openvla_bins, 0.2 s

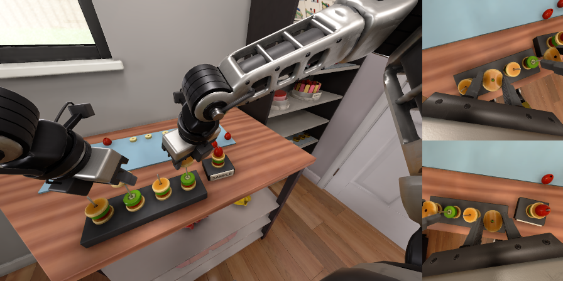R -66 49 363, -29 55 78, 71 -42 56, 41. L -201 86 313, 6 48 87, 99 7 -11, 41. Base. Camera 389, 0 -81 -59

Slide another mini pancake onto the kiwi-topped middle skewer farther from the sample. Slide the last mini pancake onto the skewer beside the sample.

128 130 129 128 128 128 94 128 129 129 128 128 128 94 128 128 128
